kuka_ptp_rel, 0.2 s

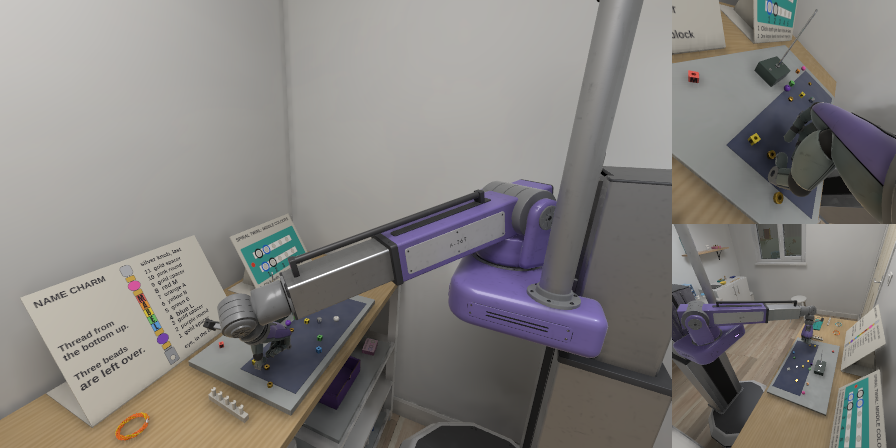R joints -50 77 198 -29 -101 130, 509 402 846, 0 -1 -100, 19 -98 1, 5, tips 17 30 104, 18 65 105, 7 36 87, -9 31 78, -18 32 70. Torso joints 701. Camera 37 866 1398, 49 -82 -30, -86 -51 0

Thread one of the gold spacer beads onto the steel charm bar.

PTP_REL {A1 -0.11, A2 -0.30, A3 0.5, A4 0.05, A5 0.33, A6 0.22}
